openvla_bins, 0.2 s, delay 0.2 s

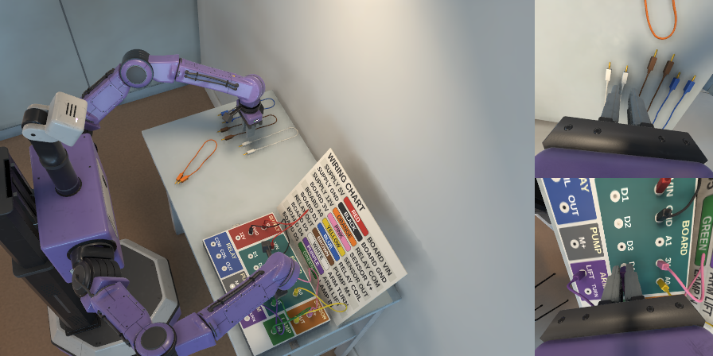R 4 311 1438, -14 39 91, 88 -38 30, 10. L -65 -162 1722, -6 53 84, -47 -76 45, 18. Base. Camera 1454, 6 -53 -84

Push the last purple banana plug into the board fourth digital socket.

127 130 132 128 128 128 1 128 128 128 128 128 128 50 128 128 128
